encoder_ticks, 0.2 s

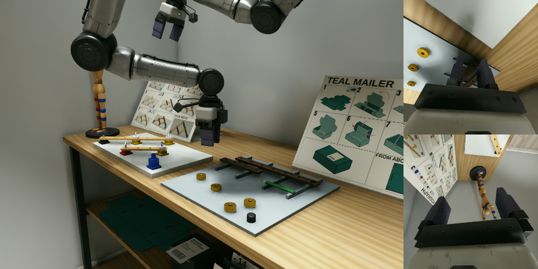R joints 54 -17 -57 73 39 -90 10, 494 237 396, 15 34 -93, -85 53 6, 94. L joints 26 32 -96 112 23 -79 -27, 195 94 84, 0 0 -100, 88 -47 0, 31. Torso joints 542. Camera -702 146 336, 97 -3 -25, -3 -100 -1
2657,1859,1395,2875,2493,1019,2166,94,2346,2412,957,3320,2312,1152,1736,31,542

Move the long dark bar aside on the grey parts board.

2657,1860,1395,2876,2493,1020,2166,94,2336,2310,918,3290,2290,1102,1707,31,542
